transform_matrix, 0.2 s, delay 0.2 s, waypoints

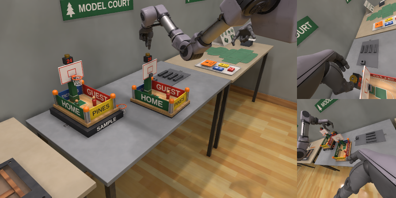R 349 -213 410, -57 67 -48, 82 38 -43, 96, tips 15 -12 123, 26 105 124, 5 106 125, -11 40 66, -27 37 60. L 658 246 361, 0 0 -100, -91 42 0, 39, tips 15 -20 124, 23 -74 125, 5 -74 125, -11 -40 66, -27 -38 60. Base. Camera -505 947 753, 75 -45 -49, -51 -86 1
right matrix: 0.101 0.819 -0.565 0.349 0.637 0.383 0.669 -0.213 0.764 -0.428 -0.483 0.410; gripper: 0.096; thumb: 0.015 -0.012 0.123; index: 0.026 0.105 0.124; middle: 0.005 0.106 0.125; ring: -0.011 0.040 0.066; little: -0.027 0.037 0.060
left matrix: -0.422 -0.907 0.001 0.658 -0.907 0.422 -0.005 0.246 0.004 -0.003 -1.000 0.361; gripper: 0.039; thumb: 0.015 -0.020 0.124; index: 0.023 -0.074 0.125; middle: 0.005 -0.074 0.125; ring: -0.011 -0.040 0.066; little: -0.027 -0.038 0.060
base: 0.000 0.000 0.000

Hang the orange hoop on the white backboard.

right matrix: 0.097 0.819 -0.566 0.349 0.639 0.385 0.666 -0.212 0.763 -0.426 -0.486 0.410
left matrix: -0.408 -0.913 0.000 0.658 -0.913 0.408 -0.004 0.247 0.003 -0.002 -1.000 0.362; little: -0.027 -0.038 0.058
base: 0.002 0.007 0.014
